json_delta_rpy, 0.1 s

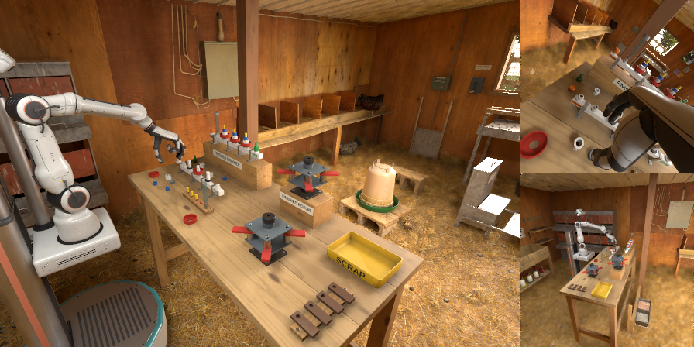R 539 157 995, 1 0 -100, 100 2 1, 77, tips 21 17 177, 34 116 178, 9 116 178, -14 57 94, -31 55 84. Base. Camera 77 -1236 1522, 56 72 -41, 79 -61 0

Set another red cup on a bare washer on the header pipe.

{"arm": {"position": {"x": -11.3, "y": 18.5, "z": -9.3}}}
